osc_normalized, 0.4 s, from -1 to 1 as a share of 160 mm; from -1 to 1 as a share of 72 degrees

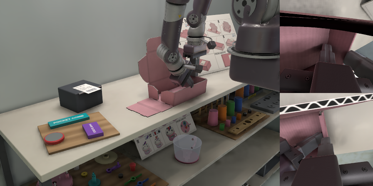R 436 -87 73, 0 -2 -100, 2 -100 2, 0. L 430 -63 24, 2 -67 -74, 1 -74 67, 0. Base. Camera -221 797 404, 70 -62 -36, -67 -74 -3

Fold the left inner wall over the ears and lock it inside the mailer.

[-0.002, 0.000, 0.000, -0.026, 0.000, -0.002, 1.00, -0.001, 0.010, 0.002, 0.000, 0.000, 0.000, 1.00, 0.000, 0.000, 0.000]
